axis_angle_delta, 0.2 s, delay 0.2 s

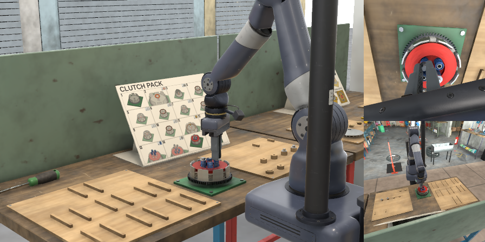R 396 58 952, 0 0 -100, -46 89 0, 9. Base. Camera -756 1048 1422, 78 -58 -23, -60 -80 -2

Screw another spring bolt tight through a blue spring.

position: 0.0 0.0 0.0; rotation: 0.00 -0.01 -1.00 49.7; gripper: 0.0
base: 0.0 0.0 0.0
